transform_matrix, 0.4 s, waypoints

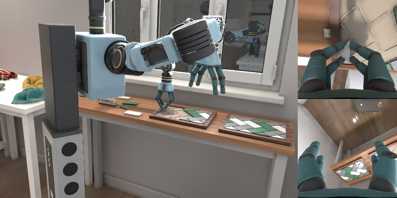R 353 -312 275, 0 0 -100, 0 100 0, 112, tips 19 -66 131, 19 66 131, -19 66 131, -19 -66 131. L 487 130 55, -7 -4 -100, 62 -78 -1, 8, tips 19 11 131, 19 -13 130, -19 -13 131, -19 12 131. Base. Camera -346 -1018 506, 51 81 -28, 85 -53 3
right matrix: -1.000 0.001 -0.002 0.353 0.001 1.000 0.000 -0.312 0.002 0.000 -1.000 0.275; gripper: 0.112; thumb: 0.019 -0.066 0.131; index: 0.019 0.066 0.131; middle: -0.019 0.066 0.131; ring: -0.019 -0.066 0.131
left matrix: 0.780 0.622 -0.072 0.487 0.620 -0.783 -0.042 0.130 -0.083 -0.012 -0.996 0.055; gripper: 0.008; thumb: 0.019 0.011 0.131; index: 0.019 -0.013 0.130; middle: -0.019 -0.013 0.131; ring: -0.019 0.012 0.131
base: 0.000 0.000 0.000

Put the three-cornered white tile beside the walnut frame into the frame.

left matrix: 0.996 -0.007 -0.093 0.479 -0.012 -0.998 -0.055 0.086 -0.093 0.056 -0.994 0.056; gripper: 0.000; thumb: 0.019 0.003 0.128; index: 0.019 -0.001 0.125; middle: -0.019 0.001 0.125; ring: -0.019 0.000 0.126
